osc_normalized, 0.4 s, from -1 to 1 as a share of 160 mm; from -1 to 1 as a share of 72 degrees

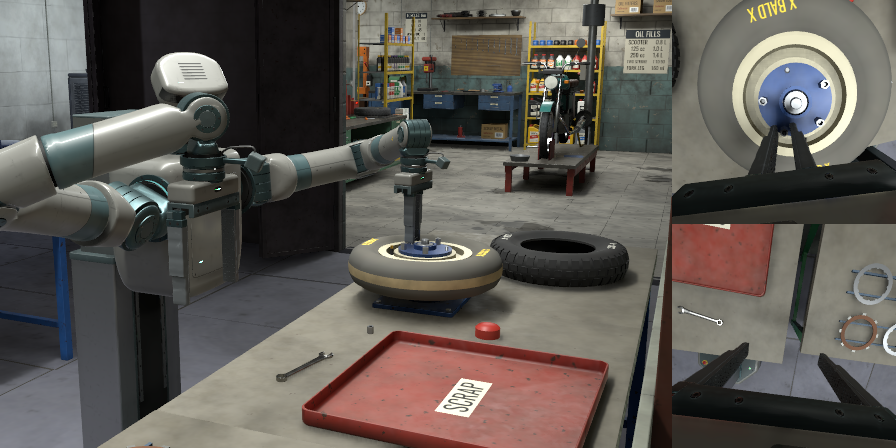R 392 -447 1011, 0 0 -100, 0 -100 0, 128. L 437 424 915, 0 0 -100, -12 -99 0, 22. Base. Camera 1064 -1474 1354, -40 90 -20, 91 40 0

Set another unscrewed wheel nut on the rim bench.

[0.000, 0.000, 0.000, 0.000, 0.000, 0.000, -1.00, -0.002, -0.003, 0.001, -0.001, -0.005, 0.144, 1.00, 0.000, 0.000, 0.000]
